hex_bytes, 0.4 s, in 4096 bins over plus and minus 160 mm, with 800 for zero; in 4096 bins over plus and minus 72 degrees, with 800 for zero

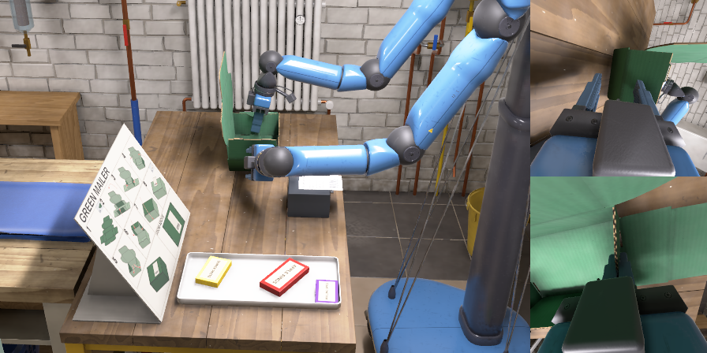R -29 973 1969, -21 98 0, 3 1 100, 7. L -36 925 1646, -31 48 82, 2 -86 51, 60. Base. Camera 1008, 0 51 86, 100 0 0

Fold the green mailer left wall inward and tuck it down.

800800800800800800FFF6FC9DCAC48957FA8345D87FD7FF7FF
